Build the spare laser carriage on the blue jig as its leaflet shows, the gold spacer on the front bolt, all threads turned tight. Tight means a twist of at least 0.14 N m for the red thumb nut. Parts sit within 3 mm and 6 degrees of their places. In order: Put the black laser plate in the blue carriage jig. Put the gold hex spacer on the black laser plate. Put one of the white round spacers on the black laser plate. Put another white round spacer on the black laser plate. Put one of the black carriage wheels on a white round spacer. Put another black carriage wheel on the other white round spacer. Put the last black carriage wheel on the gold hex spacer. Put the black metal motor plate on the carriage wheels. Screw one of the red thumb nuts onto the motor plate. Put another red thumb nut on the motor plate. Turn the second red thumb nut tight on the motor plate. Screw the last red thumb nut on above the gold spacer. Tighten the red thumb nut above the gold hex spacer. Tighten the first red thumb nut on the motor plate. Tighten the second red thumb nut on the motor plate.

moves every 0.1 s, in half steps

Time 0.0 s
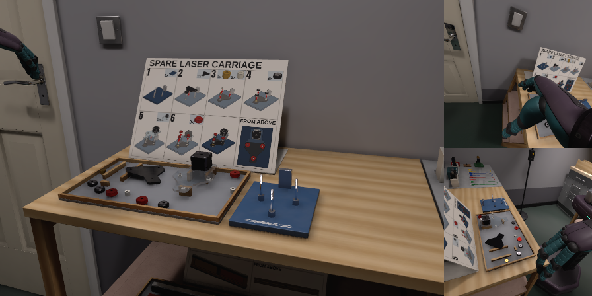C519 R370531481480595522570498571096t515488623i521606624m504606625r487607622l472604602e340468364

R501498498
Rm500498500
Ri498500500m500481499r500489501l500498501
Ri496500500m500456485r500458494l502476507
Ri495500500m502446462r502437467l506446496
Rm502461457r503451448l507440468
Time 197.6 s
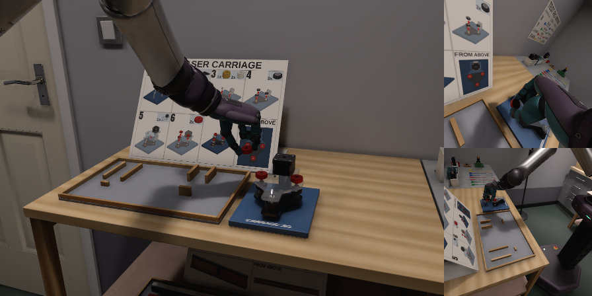C519 R511569448519596519596477518010t515529624i515564625m507545563r489543556l478542551e465475358

R542484361487504508500
R542494369476504520500
R539502386472504530500
R532508411474502531500
R523516438480500525500
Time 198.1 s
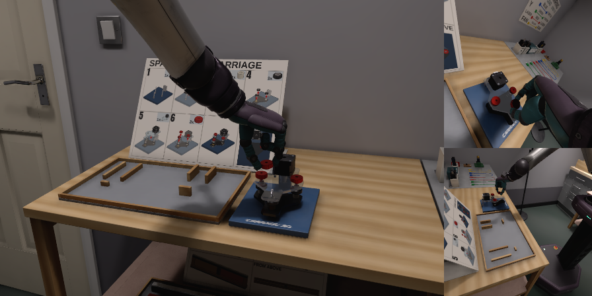C519 R519568423508599506598491517010t515529624i515564625m507545563r489543556l478542551e464468344

R513524460488500518500
R506532477492500512500
R501532488
R499524494
hold
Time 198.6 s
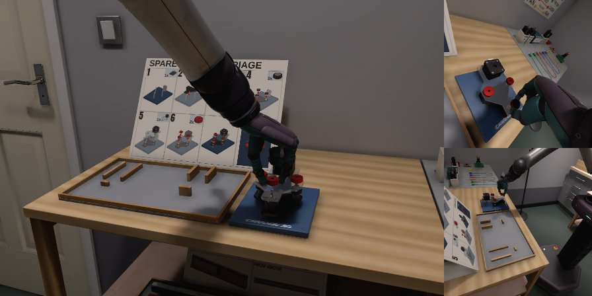C519 R520574418500600500598500518010t515529624i515564625m507545563r489543556l478542551e467471342

hold
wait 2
R498500499
hold
R498504499
R498508499
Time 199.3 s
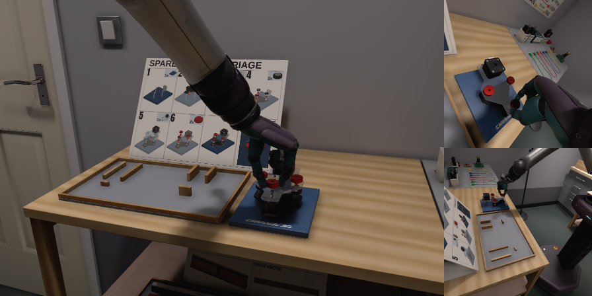C519 R520575418500600500598500518010t515529624i515564625m507545563r489543556l478542551e467471342

R498510499e507510500
R498510499501500498500e507510500
R498508499
hold
hold
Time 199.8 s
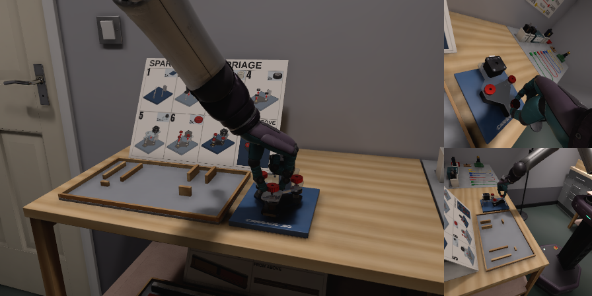C519 R520576418500600500598500518010t515529624i515564625m507545563r489543556l478542551e468473343

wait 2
R497498498t500509498i501492498
R493498495t500503499i500497499
R491498492t500499500i500501500
R488498489t500497500i500503500
R486500488t500494500i500504500
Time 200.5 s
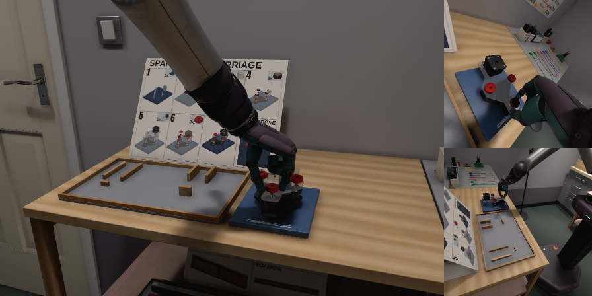C519 R520576417500600500598499518013t515528624i515568626m507545563r489543556l478542551e468472342

R485500487t500494500i500504499m500499505r500498504l501498503
R484500489i500502499m500498507r500499503l500499503
R485498490i501501500m500499507r500498506l500499504
R485498490m499500506r500499504l500499502
R485498490i501497500r500500504l501498504
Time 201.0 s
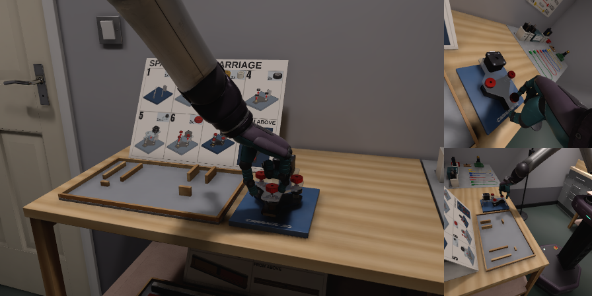C519 R517577415500600500598499518022t515523624i515577626m506543572r490541562l478540555e466470341

R484498489i500495499r500500502
R484498489i500493499m500500501r500500502l501499503
R484498489i500491499r500500502
R483500493i501491499m500500501r500500502
R482500498i501490499
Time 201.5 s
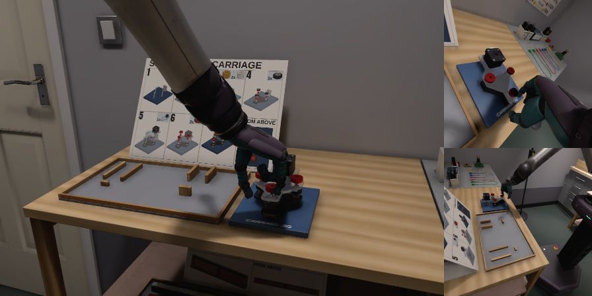C519 R515577413500600500598500518021t515522624i514574625m506543574r490541566l479538559e465469340

R482498502
R481498506i502492499
R482498509
R484498513
R486498517i501497500
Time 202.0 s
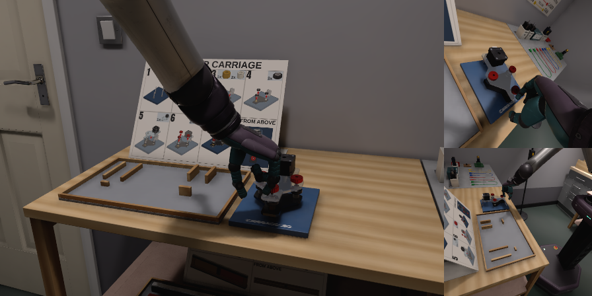C519 R512577413500600500598500517017t515522624i515566624m506543574r490541566l479538559e465468341

R489498519i501500501
R490500518i500503501
R495500518i500505501
R498500518i500507501
R500500517i500508501
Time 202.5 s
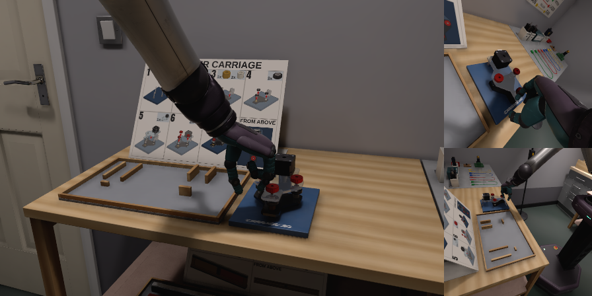C519 R510577417500600500598500518016t515523624i516565624m506543574r490541566l479538559e465469343

R501500516i499509501
R504500515i499510502
R508500513i499510502
R512500511i499510501
R514500507i498509500
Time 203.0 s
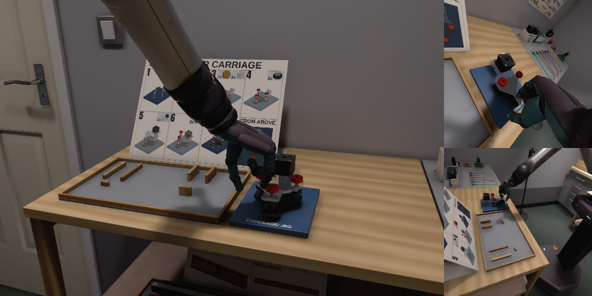C519 R511577420500600500598500518019t515523624i516570626m506543574r490541566l479538559e465470345

R516500501i498509500
R517498497
R517498492
R517498490i499503500
R515498486
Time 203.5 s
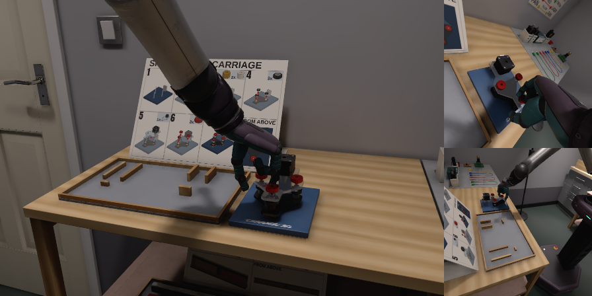C519 R514577420500600500598500519022t515522624i515576626m506543574r490541566l479538559e466471345

R512498482i498501500
R512498479i498500500
R510498478i498497500
R508500478i498494500
R502500480i499491499
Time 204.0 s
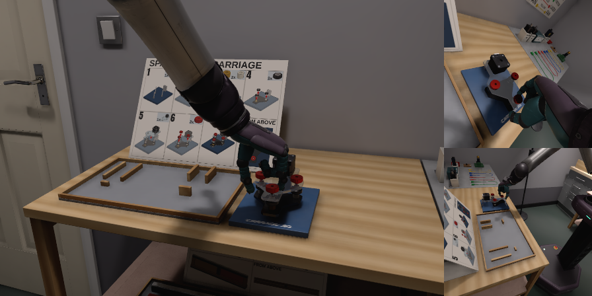C519 R516577417500600500598500518024t515522624i514580626m506543574r490541566l479538559e466471343

R498500482i500490499
R495500482i501489499
R492498483i501488499
R490498483i501487498
R487498487i502487498
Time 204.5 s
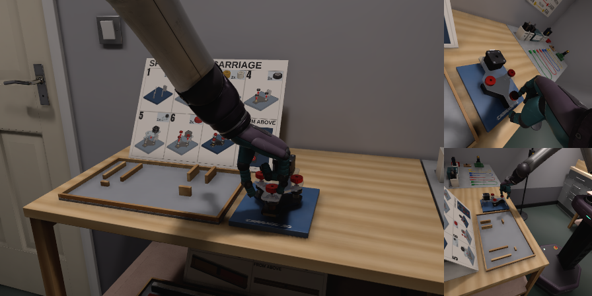C519 R516577414501600500598499518022t515522624i514575626m506543574r490541566l479538559e466469341

R485500490i502487498
R483500493i502488498
R482498498
R482498502
R482498505e500502500
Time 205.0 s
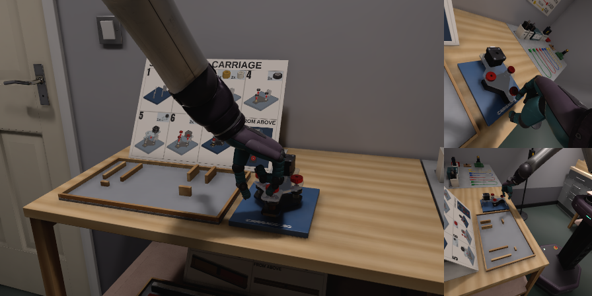C519 R513577413500600500598500518016t515522624i515564624m506543574r490541566l479538559e465468341

R482498509i501499500
R486500513i500502501
R488498514i500504501
R490500515i500505501
R491500516i500506502
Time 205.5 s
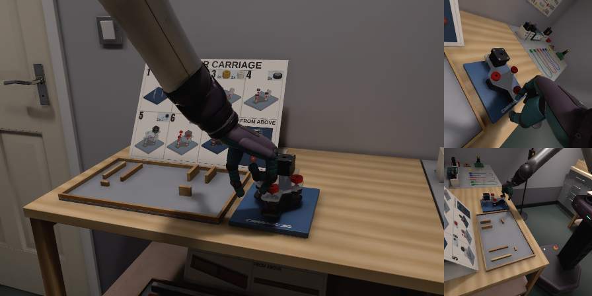C519 R511577414500600500598500518016t515523624i516564624m506543574r490541566l479538559e465468341

R495500518i500507502
R498500518i500509502
R500500517i500509501
R503500517i500510501
R505500513i499511501
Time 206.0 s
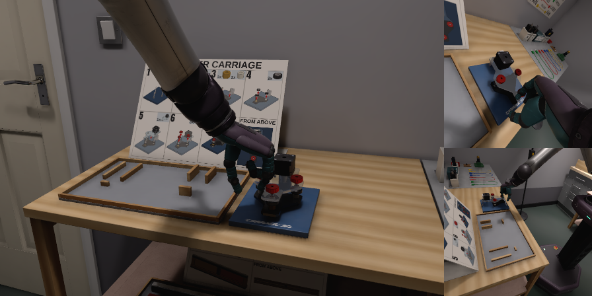C519 R510577418500600500598500518018t515523624i516567625m506543574r490541566l479538559e465469344

R509500511i499511501
R513500509i499511501
R514500507
R517500504i498509500
R517500497
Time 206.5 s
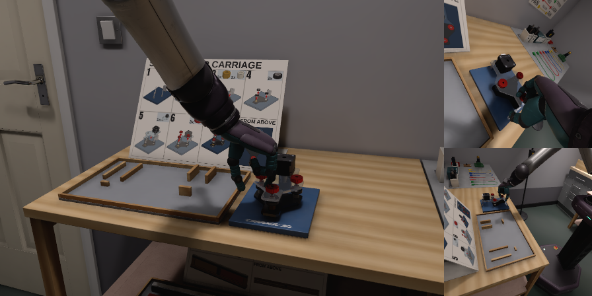C519 R512577421500600500598500518022t515523624i516575626m506543574r490541566l479538559e466471345

R517498492i498505500
R517498490i498503500
R516498487
R514498483i498500500
R512498479i498499500
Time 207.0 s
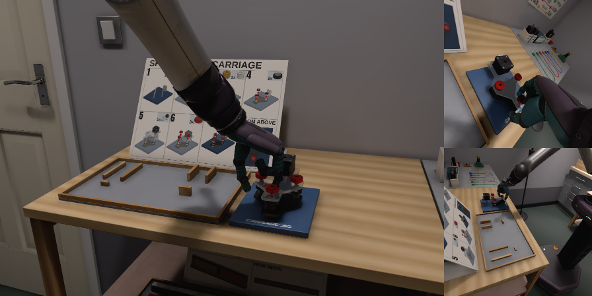C519 R515577420500600501598500519023t515522624i515578626m506543574r490541566l479538559e467471344

R510498478i499497500
R506500477i499494500
R503500478i499492499
R499500480i499490499
R496500481i500488499
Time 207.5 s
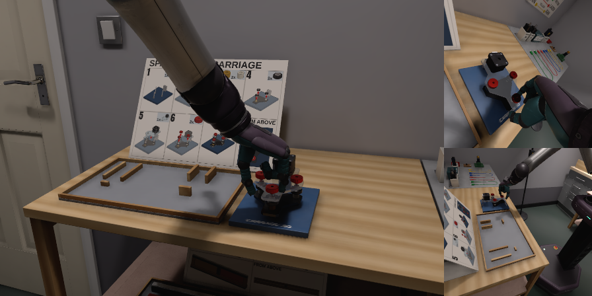C519 R517577416500600500598499518024t515522624i513579626m506543574r490541566l479538559e466471342

R494498484i501488499
R491498484i502487499
R487498487i502487498
R484500489i502487498
R482500490i502488498
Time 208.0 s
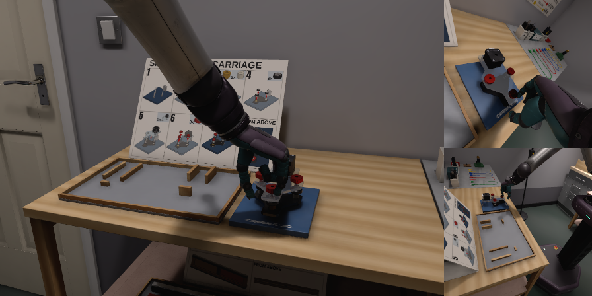C519 R515577413500600500598500517020t515522624i514571625m506543574r490541566l479538559e465469341

R482498498
R482498502
R484498506i501496499
R483498508i501500500
R485498511i500502500
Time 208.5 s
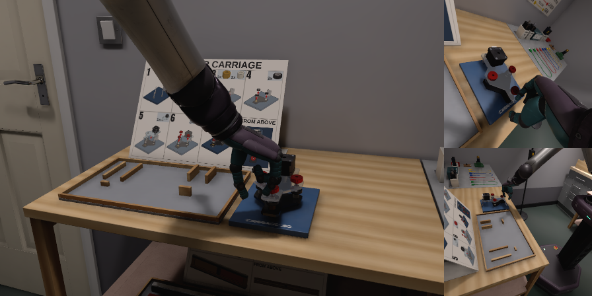C519 R513577413500600500598500517016t515523624i516564624m506543574r490541566l479538559e465468341

R486498513i500504501
R489500516i500505501
R490500518i500506501
R494500520i500507501
R496500519i500508502
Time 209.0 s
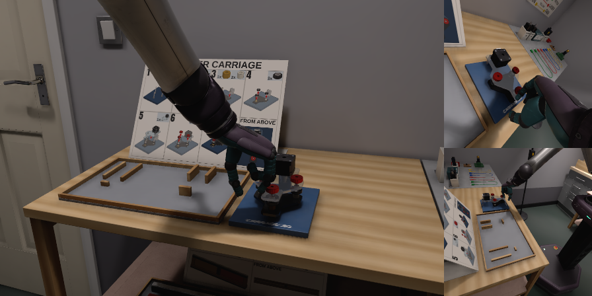C519 R510577416501600500598499518017t515523624i516565624m506543574r490541566l479538559e464468343

R500500517i500510502
R503500517i500511502
R504500515i499511501
R508500513i499512501
R512500511
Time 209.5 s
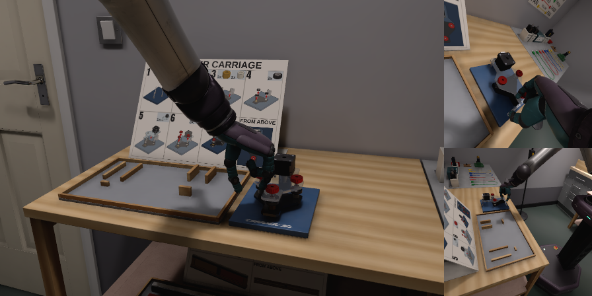C519 R510577419500600500598500518019t515523624i516570625m506543574r490541566l479538559e465470345

R514500507i499510501
R515500503i498509501
R517500497
R516498494i498505500
R518498491i498503500
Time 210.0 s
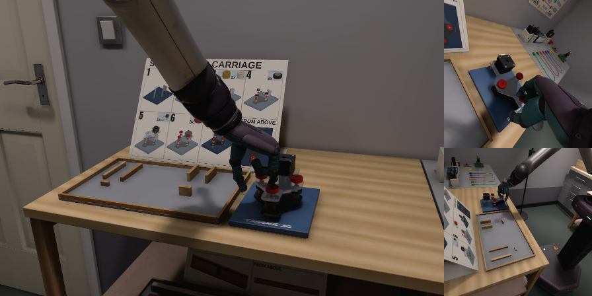C519 R513577421500600500598500519022t515522624i515576626m506543574r490541566l479538559e466471345

R518498488i498502500
R519498486i498500500e508508491
R517498485
R515498486i499497499
R515500486i499496499
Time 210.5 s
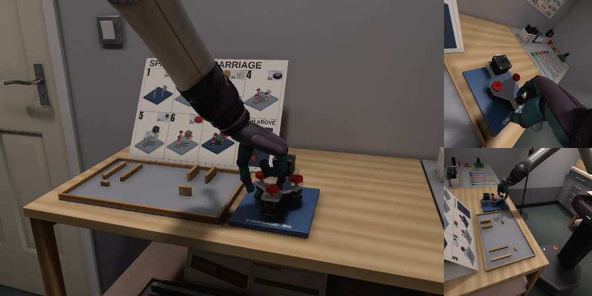C519 R516577419500600500598500518023t515522624i515577626m506543574r490541566l479538559e467472344

R513500487i499495499
R512500486i499494499
Ri500494499
hold
Ri501496500
Ri501496500
R498498499
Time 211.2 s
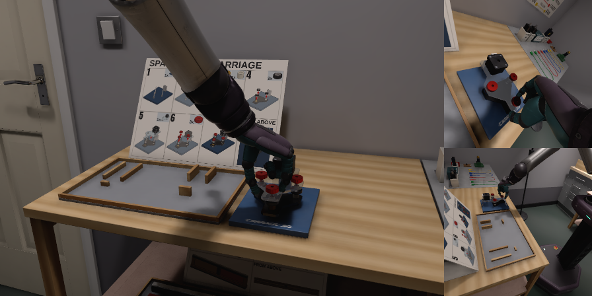C519 R518577417500600500598500518020t515522624i515572625m506543574r490541566l479538559e467472343

Ri500496500
hold
R493498495
R491498492
R489498488
R486500485i501495499
R487500484
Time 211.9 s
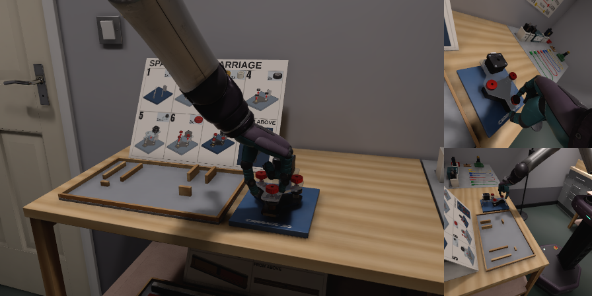C519 R518577416500600500598499518022t515522624i515575626m506543574r490541566l479538559e467471342

R486500485i501492498
R485500487
R482500488i501490498
R481498489
R481498492i501489499
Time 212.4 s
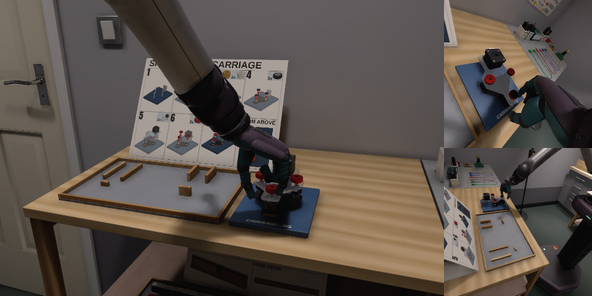C519 R516577413501600500598499517021t515522624i514574625m506543574r490541566l479538559e466470341

R481498496
R482498502
R482498505
R483498508i501496499
R483498510i501498499
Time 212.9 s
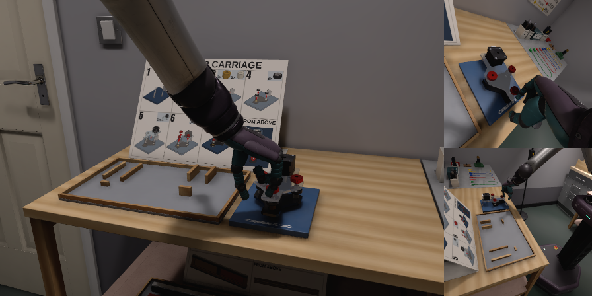C519 R513577413500600500598500517017t515522624i515567625m506543574r490541566l479538559e465469341

R485498514i501500500
R489498516i501502501
R490498518i501504501
R493498517i501505501
R496500519i500507501
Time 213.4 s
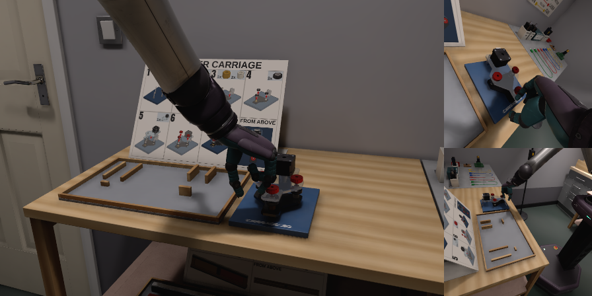C519 R511577415500600500598500518016t515523624i516564624m506543574r490541566l479538559e465469342

R500500517i500509502
R501500516i499510502
R503500514i499510502
R508500513i499510501
R510500510i499510501
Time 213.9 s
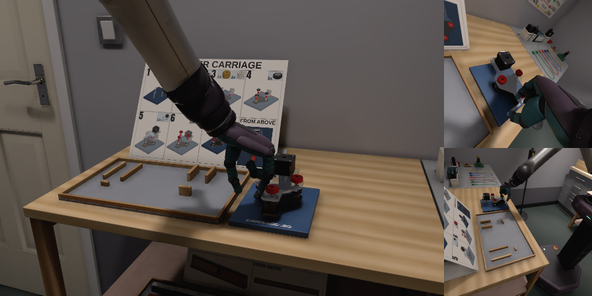C519 R510577419500600500598500518018t515523624i516568625m506543574r490541566l479538559e465470345

R514500507i498510500
R515498503
R517498500
R517498492
R517498490
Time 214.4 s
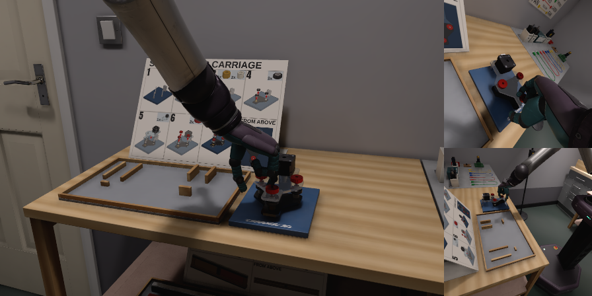C519 R513577421500600500598500518022t515523624i515575625m506543574r490541566l479538559e466471345

R516498487i498502500
R514498483i498501500
R514498480
R510498478i498498500
R508498478i498495500
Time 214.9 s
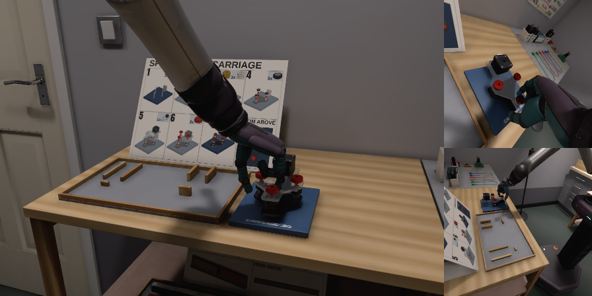C519 R516577419500600501598500519024t515522624i515580626m506543574r490541566l479538559e467471344

R503498478i499492500
R499500480i500490500
R496500481i501489499
R494500481i501488499
R492500483i501487498e501498488
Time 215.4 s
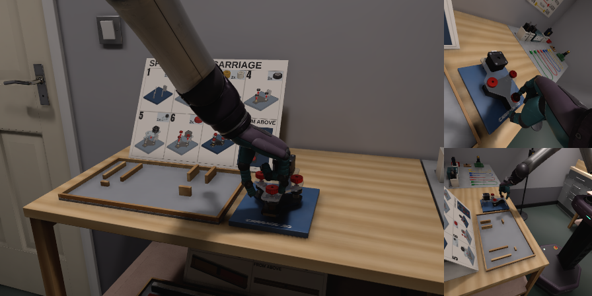C519 R516577415501600500598499518023t515522624i514578626m506543574r490541566l479538559e466470342

R489498485i501486498e501498488
R486498488i502486498
R484498489i502487498
R482498495i502489498
R480498501
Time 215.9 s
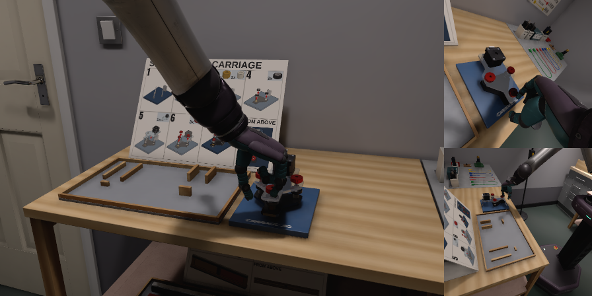C519 R515577412500600500598500518018t515522624i515567625m506543574r490541566l479538559e466469340

R482498505
R483498508i501499500
R486500510i500502501
R486500513i500503501
R488500518i500504501
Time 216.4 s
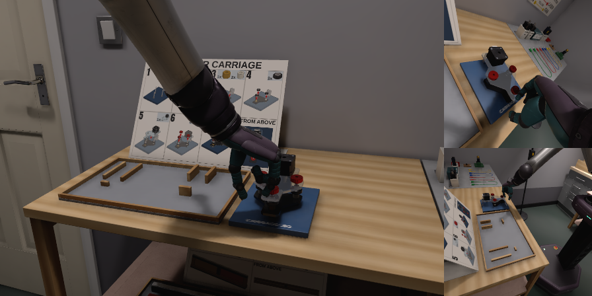C519 R512577413501600500598499517016t515523624i515565624m506543574r490541566l479538559e465469341

R488500521i501505501
R500500500500500500500i501506501
Ri501508501
R507500490i500509501
Ri499511502
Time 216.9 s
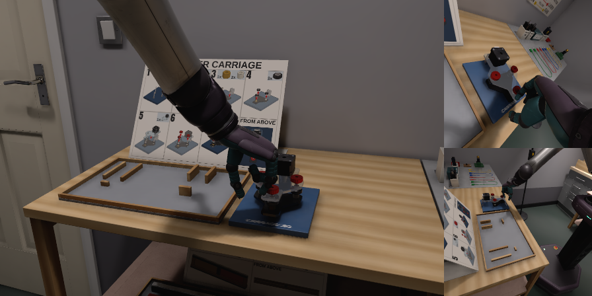C519 R511577414501600500599499517016t515523624i517564624m506543574r490541566l479538559e465469341

Ri499512502
Ri498513502
R503498495i498514501
R501490491i498515501
R497480486i498516501
R496474488i498515501
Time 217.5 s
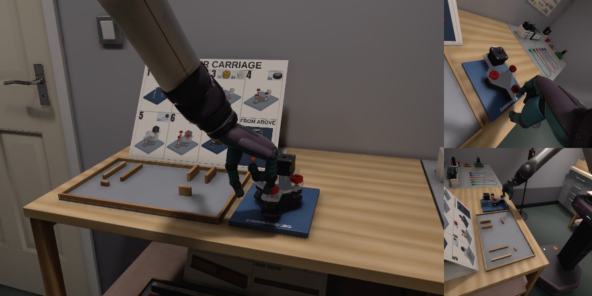C519 R511576412501600500599499517022t515523624i515576626m506543574r490541566l479538559e464467341

R497474491i498511501
R496480495i500498500
Ri501491500
Ri501490499
hold
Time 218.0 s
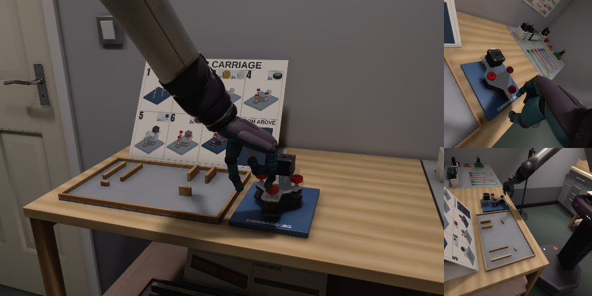C519 R511573412501600500599499517021t515522624i515573625m506543574r490541566l479538559e462465339

hold
Rt500499501i500500501m500500501
Rt500492502i501509502m500501512
Rt500480501i502518501m499513533
Rt500472499i505524499m497544546
Rt500475497i506520498m498556535
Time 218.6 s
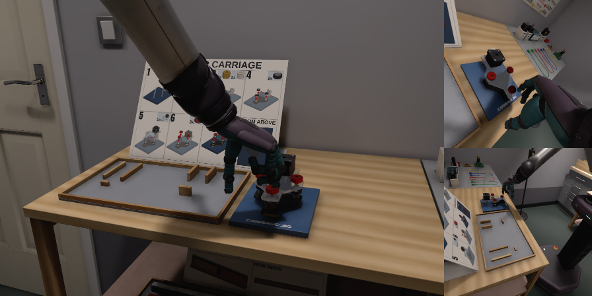C519 R511573412501600500599499517070t515498625i519595626m504571619r490541566l479538559e462465339

Rt500485497i506514498m502546515
Ri504508498m503524501
Rm502509499
hold
R500496500t500513501i500491500m500490500
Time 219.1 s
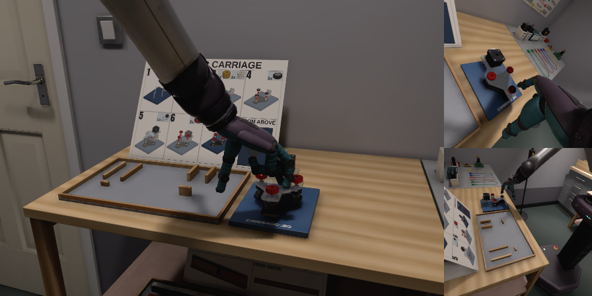C519 R511573412501600500599499517096t515489623i524603625m506606625r490541566l479538559e462465339

R503490502t500516501i500489500m500487500
R508484503500498500500t500514500i500490499m500488500
R511482505t500512500i500490500m500488500
R515482506500496500500t500514500i500488500m500488500
R519484508500496500500t500514500i500487500m500488500
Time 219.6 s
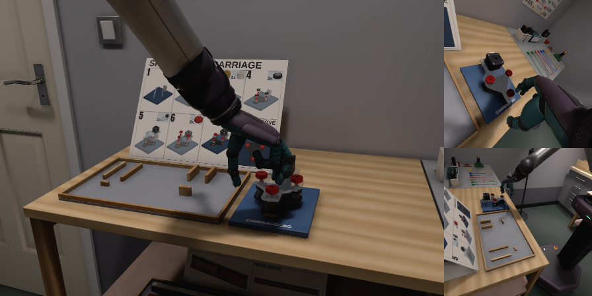C519 R513570413501600500598499518054t515514624i523582625m506584625r490541566l479538559e462465339

R520488509500494500500t500512500i500489500m500488500
R520490509500494500500t500499500i500497500
R522492508501494498500t500502500i500498500m500498500r500500499l500501500
R522496508500494500500t500499500i500497500m500498500r500499500
R523498509500494500500t500504500i500495500m500496500
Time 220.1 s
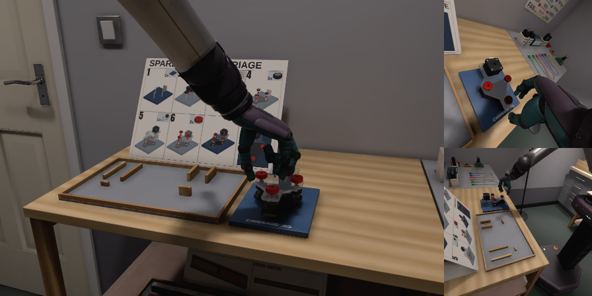C519 R517569415501600500598499522040t515519624i523575625m506575625r490541565l478539559e463466338

R523500509500494500500t500501500i500499500m500499500
R520502509t500507499i500498499m500497499r500500499l501500499
R519508508501496498500t500501500i500499500m500499500r500501500l500500501
R513512506t500504500i500497500m500497500l501500500
R508516503t500499500i500499500m500500501r500500501l500500501
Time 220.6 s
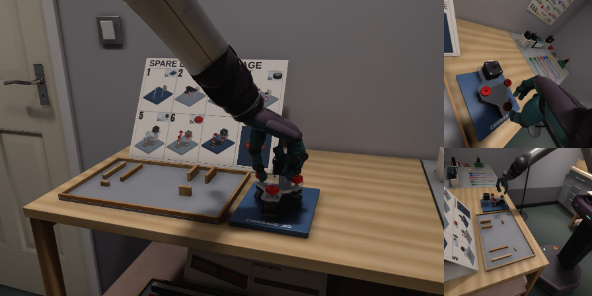C519 R521570417501600500597499525032t515524624i523571625m506571625r490541566l479539559e466469339

R502516501
R500512500
hold
hold
hold
R491508503499498502500
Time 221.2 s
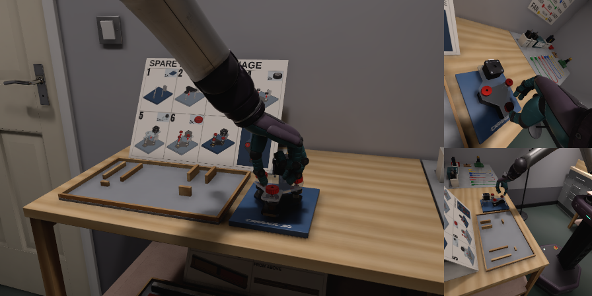C519 R522572417501600500597499525033t515523624i523570625m506571626r490540566l478539560e467471340

R484518506
R484526506
R489528505500498500500
R494520501
hold
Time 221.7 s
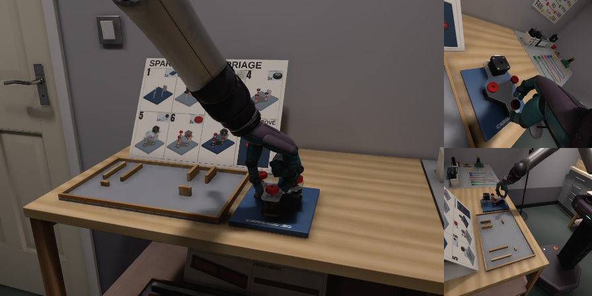C519 R520577418500600500596500527033t515523624i523570625m506571626r490540566l478539560e468472342

hold
Rt500504500i500497500m500494499
hold
Ri500496501m500495500
Rt500503500i500497500m500496500
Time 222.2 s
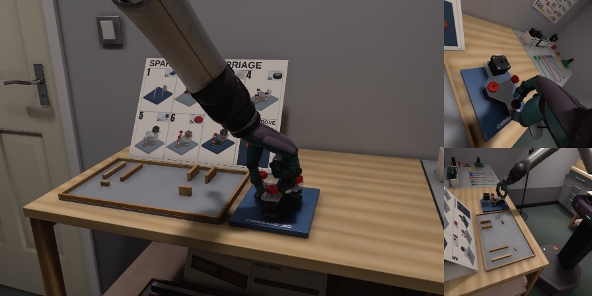C519 R520577418500600500596500527024t515527624i523567626m506565625r490540566l478539560e468473342

Rt500503500i500495500m500498500
Rt500503500i500494500m500501500
Rt500504500
Rt500501500i500499500m500499500
Rt501509498i499496498m500494498r500500498l501500499
Rt502518494i498491496m500489496r500500497l501500497
Rt502521493i498489496m499489496r500500497
